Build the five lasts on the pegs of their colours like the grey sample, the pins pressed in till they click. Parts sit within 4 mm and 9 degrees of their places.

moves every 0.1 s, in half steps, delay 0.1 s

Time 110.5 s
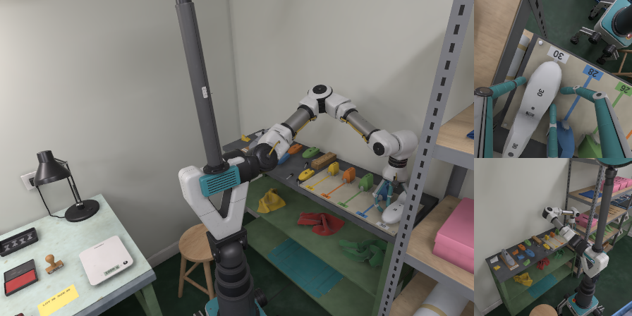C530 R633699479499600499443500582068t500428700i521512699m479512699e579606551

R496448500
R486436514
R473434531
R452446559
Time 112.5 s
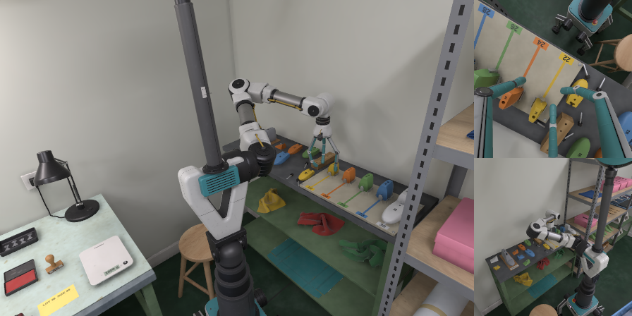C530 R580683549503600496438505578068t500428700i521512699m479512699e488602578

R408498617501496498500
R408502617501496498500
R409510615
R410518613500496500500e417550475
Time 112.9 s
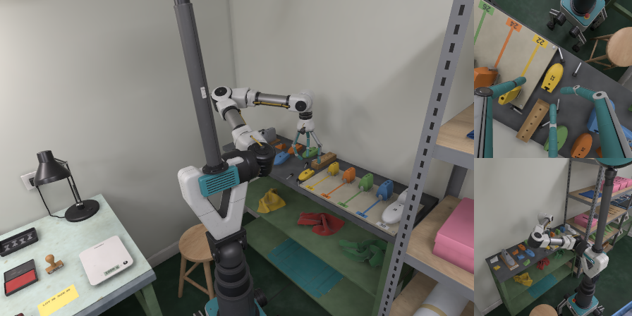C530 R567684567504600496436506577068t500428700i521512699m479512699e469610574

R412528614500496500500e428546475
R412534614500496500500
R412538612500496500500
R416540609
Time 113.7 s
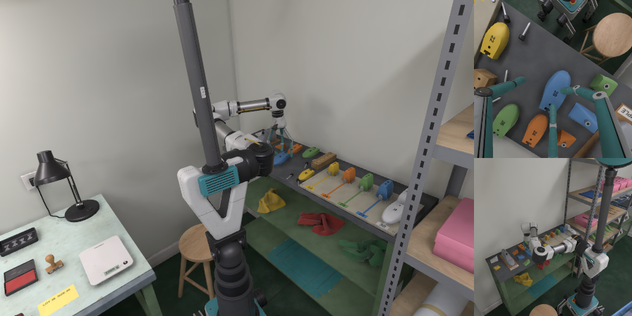C530 R541694601505600494434508574068t500428700i521512699m479512699e452624567

hold
hold
hold
hold
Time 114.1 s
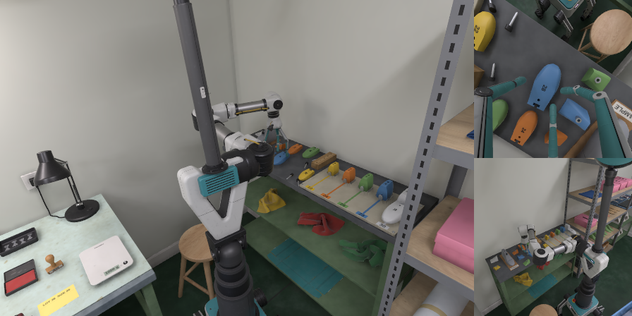C530 R538696604505600494433507574068t500428700i521512699m479512699e451625567

R500504496
R500512496
R498526495
R498536495502498501500
R500536496e500518504
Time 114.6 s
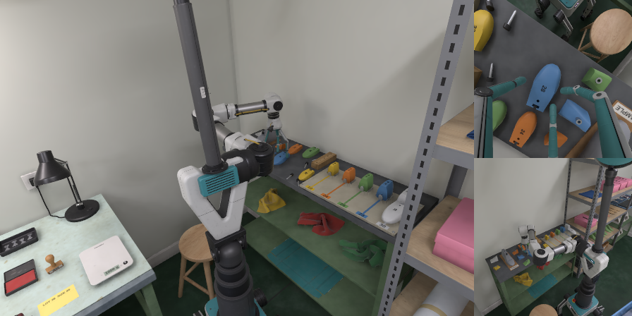C530 R538698604505600495433507574068t500428700i521512699m479512699e451627567

R500528496
hold
hold
hold
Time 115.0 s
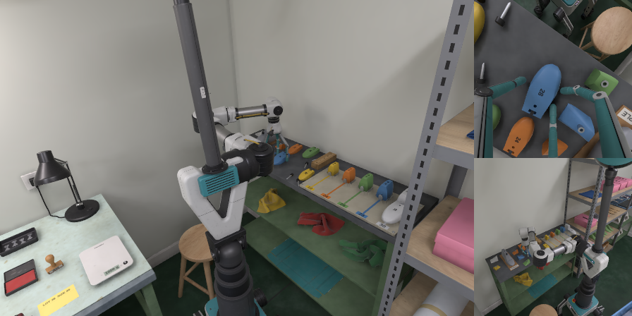C530 R538703604505600495433507574068t500428700i521512699m479512699e451628567

hold
Rt500513499i490494500m510494500
Rt500515500
Rt500513500
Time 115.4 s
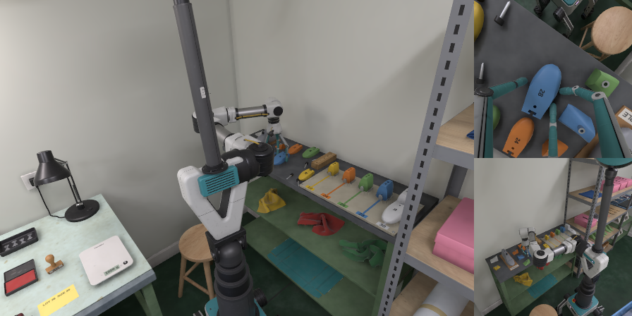C530 R538703604505600495433507574051t500438699i514508699m485509700e451628567

Rt500508500m506496499
Rt500512500i495496500m508494499
Rt500515500i493494499m510491498
Rt500518500i491493499m510489497
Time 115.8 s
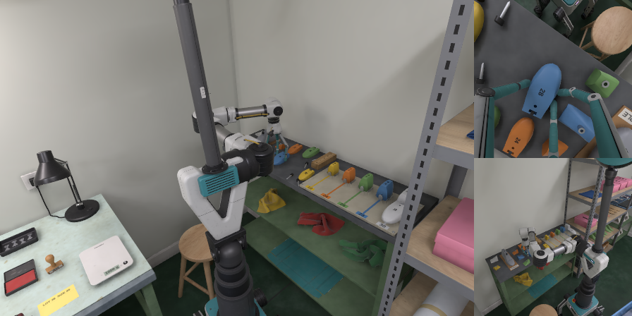C530 R538703604505600495433507574048t500441699i513509701m488509701e451628567

Rt500521499i489491496m511487494
Rt500523499i488489495m509486494
hold
hold
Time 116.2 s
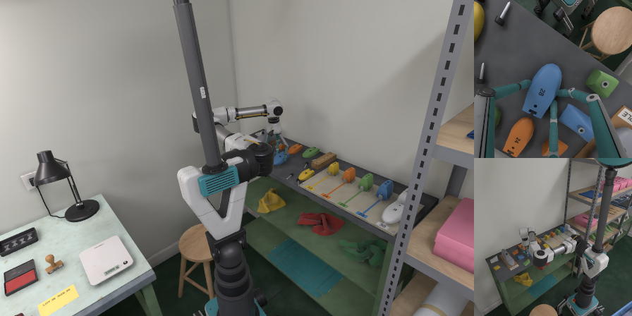C530 R538703604504600495433507574046t500442700i512509701m488509701e451628567

R503492493
R509484486
R519468473501502498500
R528452461
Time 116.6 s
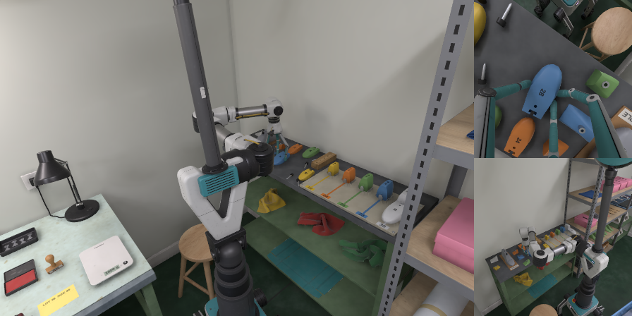C530 R540701602505600495433507574046t500442700i511509701m487509701e451627567

R538434444
R545420432500504500500
R555408418
R559404411e543432510
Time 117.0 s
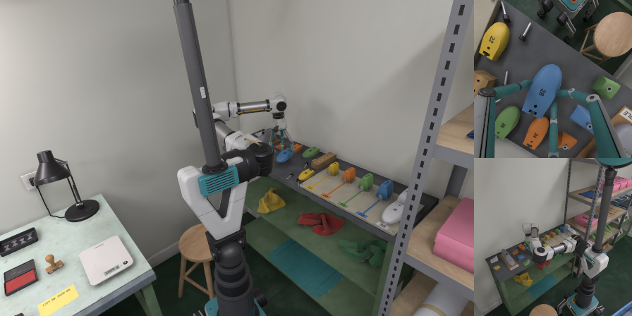C530 R547689592505600496434506575046t500442700i511509701m487509701e454620568

R566408405498504499500e548428510
R569418402498504499500
R574432396498506499500
R575448392
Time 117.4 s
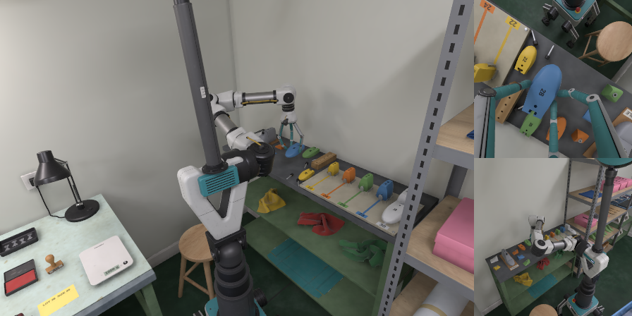C530 R557678579505600495436507576046t500442700i511509701m487509701e462609569

R579464387500504500500
R581476383500504500500e588454523
R584486380498506499500e599452521
R585492378498506499500
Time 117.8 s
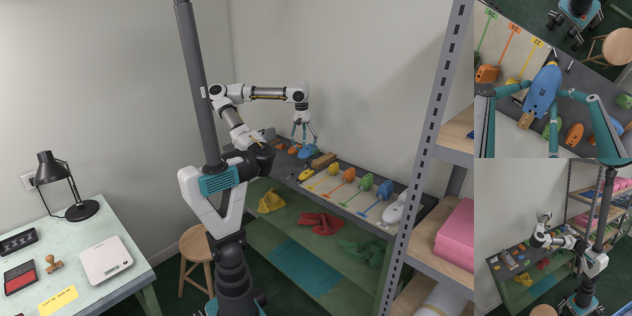C530 R572673560504600496438506578046t500442700i511509701m487509701e475601572

R587496377
R586498376498504499500
R586498376498504499500
R586498376498506499500
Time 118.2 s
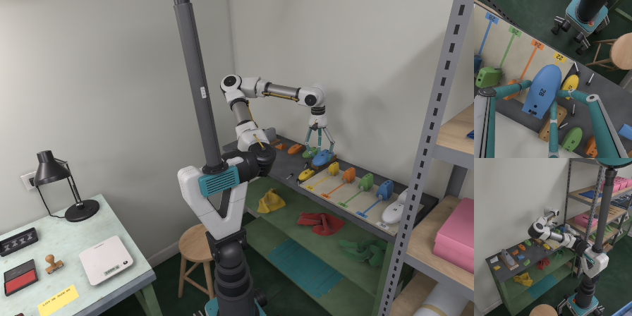C530 R584673543504600495439506579046t500442700i511509701m487509701e493593574

R586500376e637462490
R585502378499506497500
R585506378
R585510378499506497500
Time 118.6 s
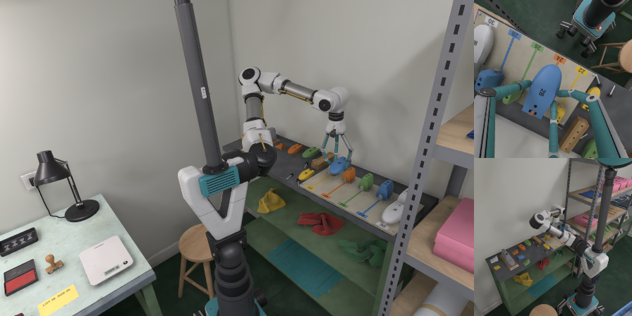C530 R597674525504600495442506581046t500442700i511509701m487509701e515587572

R585514378
R583518382500506500500
R578524391
R569530402498504499500
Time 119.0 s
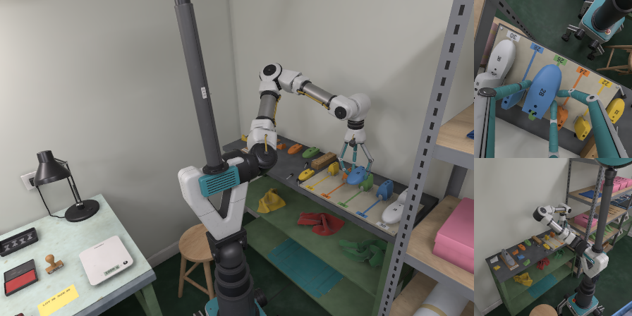C530 R611677507504600496444506583046t500442700i511509701m487509701e537584566

R554538420
R541546437498502499500
R526548459
R516548474
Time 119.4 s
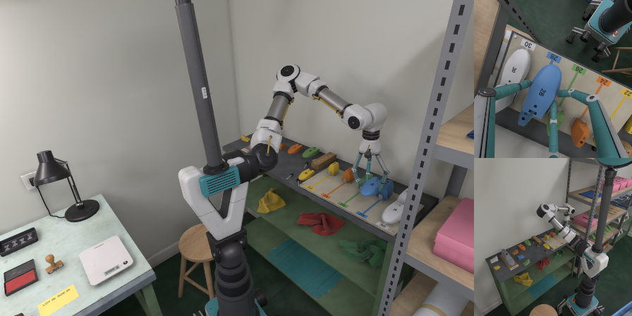C530 R618684496503600495445506583046t500442700i511509701m487509701e551586560

R507540488
R500530494
R500518496
hold
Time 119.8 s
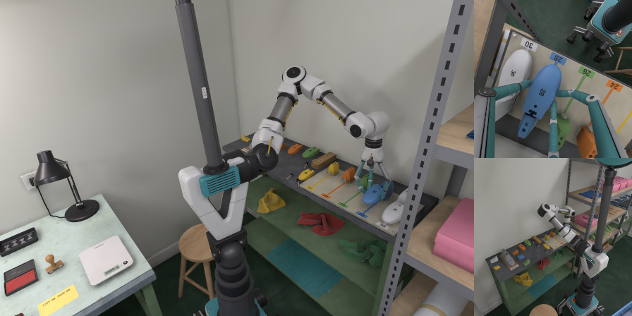C530 R619689495503600495445506583046t500442700i511509701m487509701e554588560

hold
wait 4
R501500498
R504502501497498501500
R507506503497498503500
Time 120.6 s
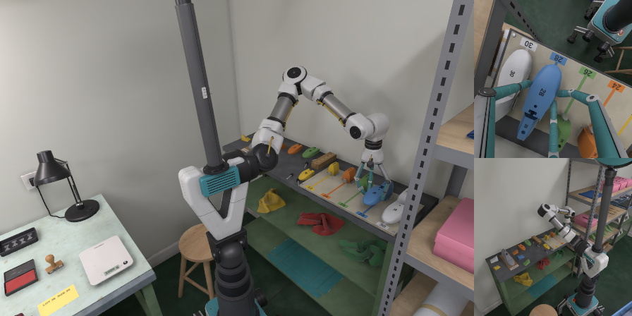C530 R620690495503600495445506583046t500442700i511509701m487509701e554588560

R511508504496496505500
R511512504498496506500
R509514504
R506518502499498502500
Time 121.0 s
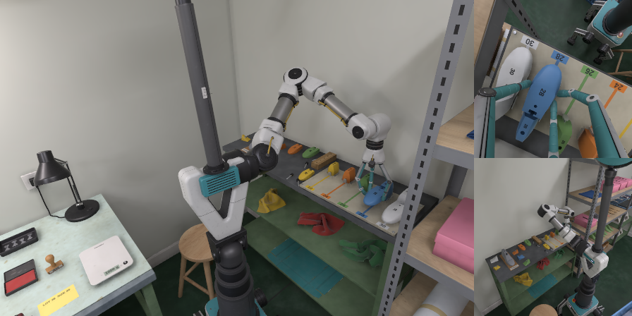C530 R621692496501600493443506582046t500442700i511509701m487509701e556590560

R502522501
R498528499
R499532497500502500500
R499530497
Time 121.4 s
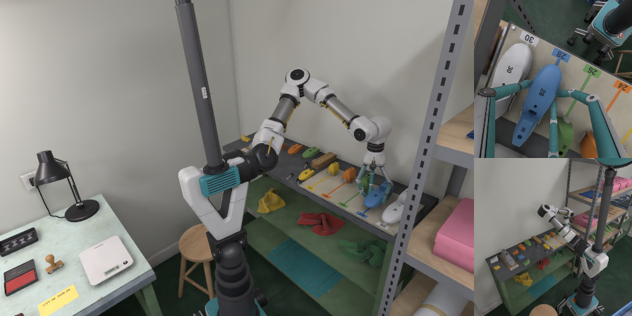C530 R622697496500600492443506582046t500442700i511509701m487509701e557591560

R499522497
hold
hold
R499500497
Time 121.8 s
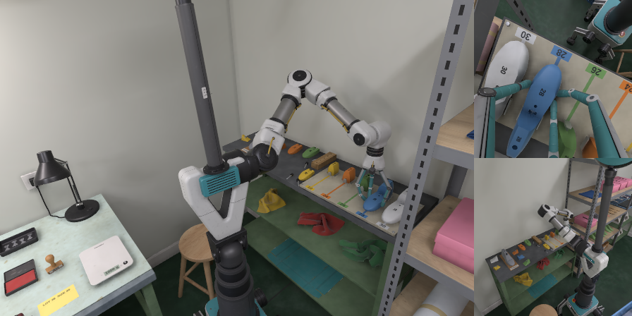C530 R622700496500600492444506582046t500442700i511509701m487509701e559591559

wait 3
Rt500491500i509505500m493504500
Rt500485500i511506500m488507500
Rt500481499i510506499
Rt500492499i507504500m492504500
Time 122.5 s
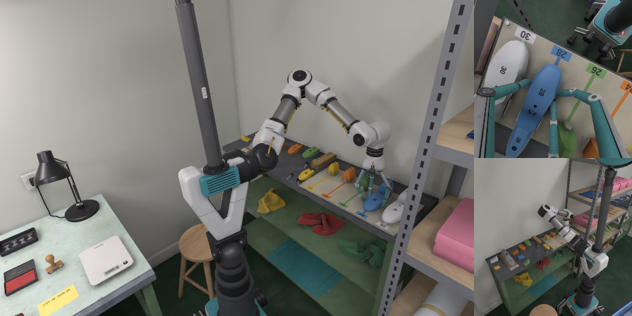C530 R622700496500600492444506582065t500431700i519513701m479514701e559591559

Rt500504500i502500500m500499500
Rt500511500i499498500m504497499
Rt500508500m504497499
Ri499498499
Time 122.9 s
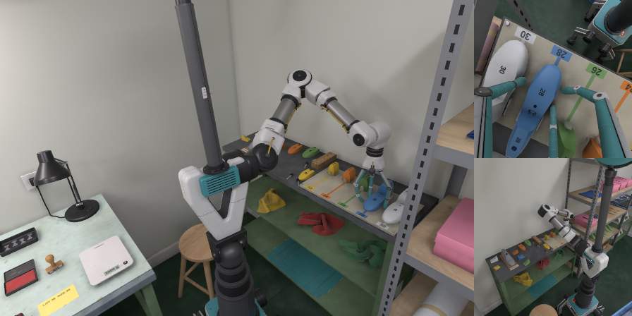C530 R622700496500600492444507582066t500434699i522514700m478514700e559591559

hold
hold
R499492497
R499484497
R499464497
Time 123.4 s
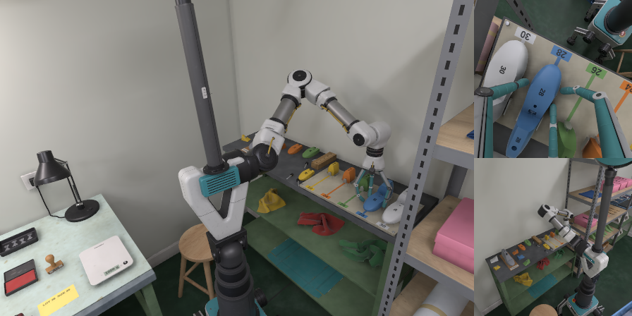C530 R622699496500600492444506582063t500436699i521512699m479513700e558591559

R497446501
R491430518
R482426540
R472432575502498501500
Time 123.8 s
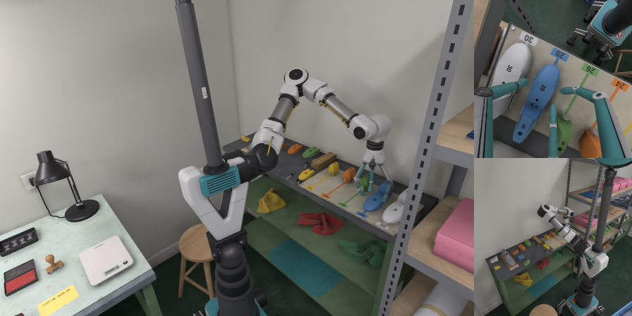C530 R621690499501600492444507582063t500436699i521512699m479513700e553589561

R462440601e410482534
R454450621
R450456631504498501500
R449464635504496501500
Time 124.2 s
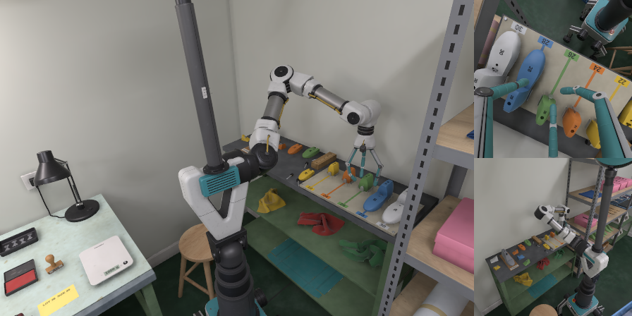C530 R614681519501600493443506582063t500436699i521512699m479513700e537587567

R449472639
R448482641504496501500
R448490641
R446496642506498500500
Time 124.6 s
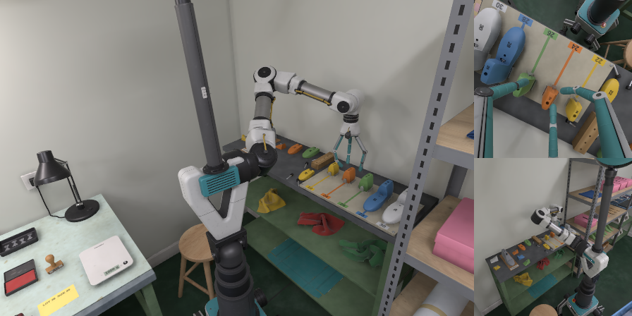C530 R607679538500600494441505581063t500436699i521512699m479513700e520588572

R447498640e423520518
R446498642506496500500e427518513
R448498643e436522512
R448500643504496501500
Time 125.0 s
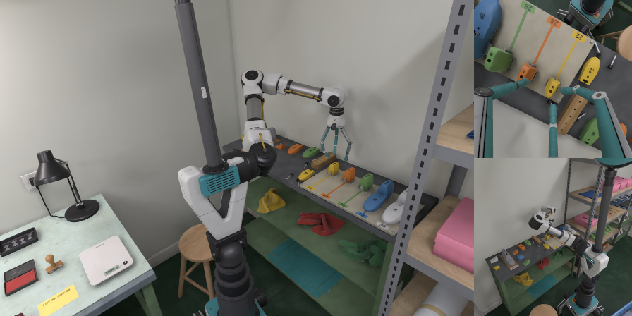C530 R599679561501600496440504580063t500436699i521512699m479513700e507591575

R448504641504496501500
R449514639
R449526635504496501500
R450544631504498500500
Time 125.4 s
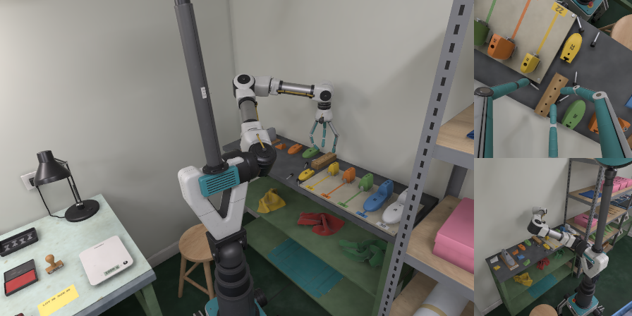C530 R591681583500600497438503579063t500436699i521512699m479513700e498597577

R452556627506498500500e476546519
R454564621e484548520
R457564612506498502500e495546519
R465554592504498501500e498542516
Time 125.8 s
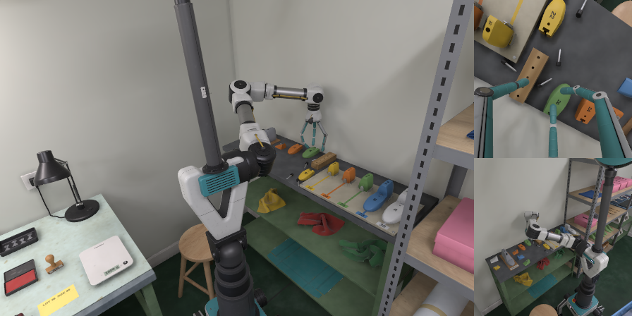C530 R583690603500600498438501578063t500436699i521512699m479513700e494604580

R474542567
R483524539
hold
hold
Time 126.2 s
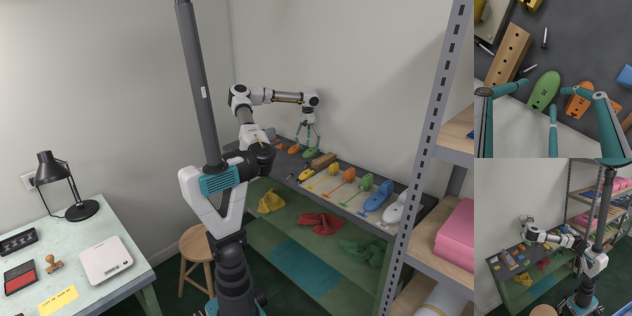C530 R580696612500600499437500578063t500436699i521512699m479513700e493608581

hold
hold
R499504497
R499512497503498499500
R500526496
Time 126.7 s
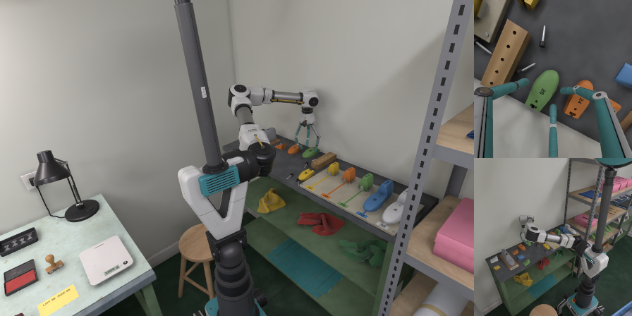C530 R580697612500600500437500578063t500436699i521512699m479513700e493608581

R500534496
R501534498
R501526498
hold
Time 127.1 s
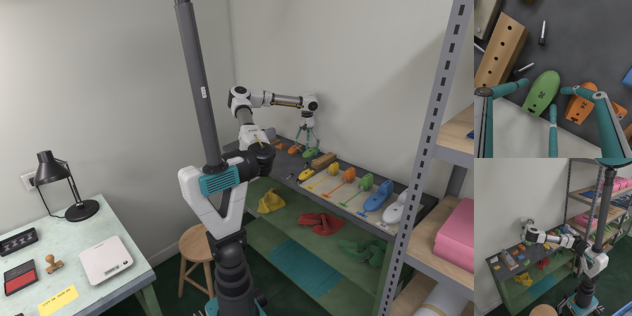C530 R580702613500600500436500577063t500436699i521512699m479513700e493610582

R499504497
hold
hold
hold
Rt500513500i490494500m510494500
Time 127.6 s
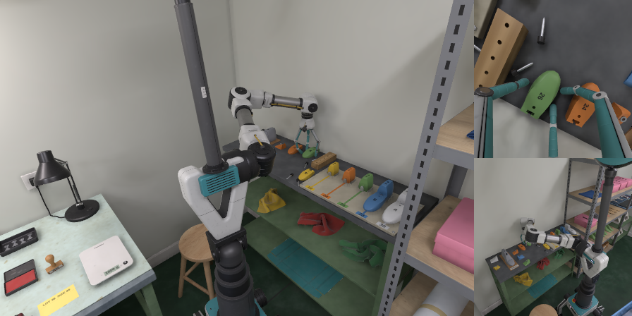C530 R580703613500600501436500577063t500436699i521512699m479513700e493611582

hold
Ri492495500
Rt500507500i496497500m505496499
Rt500510500i494496499m507494498
Rt500513500i492494498m509492497
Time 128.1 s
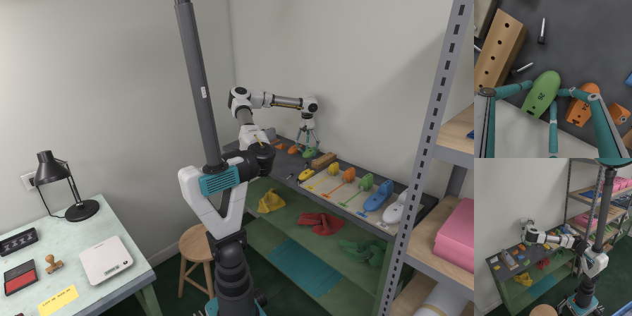C530 R580703612500600501436500577044t500446699i513508700m487509700e493611582

Rt500516500i490492497m510490496
Rt500518500i489491496m511488495
Rt500519500i488490495m512486494
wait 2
R501492492
R502482484
R506464472
